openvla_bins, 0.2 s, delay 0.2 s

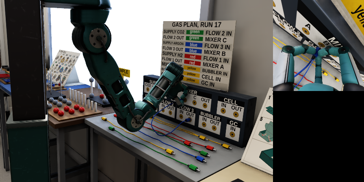R 221 46 1277, 52 56 64, 76 3 -65, 10, tips 0 -17 136, 7 4 133, -13 8 136. Base. Camera 456, 3 -97 -22

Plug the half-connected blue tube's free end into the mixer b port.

129 127 129 141 129 114 0 128 128 128 128 128 128 128 128 128 128 128 128
